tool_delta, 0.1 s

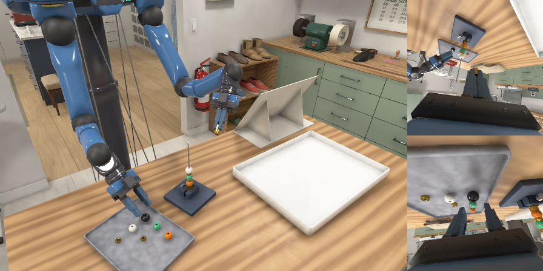R -200 669 641, 60 73 -33, 49 0 87, 42. L 54 488 863, -26 67 -69, 94 0 -35, 5. Base. Camera 730, 0 52 85, 100 0 0

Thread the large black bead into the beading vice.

R503500505500500500500 L500500500500500500495 B500500500
